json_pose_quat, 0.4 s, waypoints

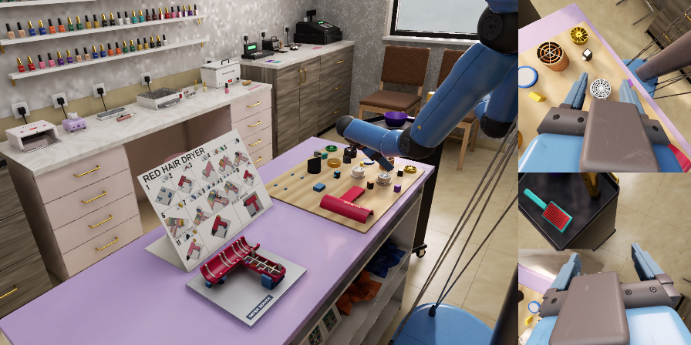R 320 -600 201, 27 -42 -86, -85 -53 0, 94. L 410 -108 94, -51 -50 -70, -69 72 0, 60. Base. Camera -44 1162 730, 57 -68 -46, -78 -63 -4
{"right": {"position": [0.320, -0.600, 0.201], "rotation": [0.125, 0.845, -0.468, 0.228], "gripper": 0.094}, "left": {"position": [0.410, -0.108, 0.094], "rotation": [0.356, 0.345, -0.856, 0.146], "gripper": 0.060}, "base": [0.000, 0.000, 0.000]}

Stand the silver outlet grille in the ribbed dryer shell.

{"left": {"position": [0.411, -0.110, 0.040], "rotation": [0.352, 0.343, -0.859, 0.141]}}
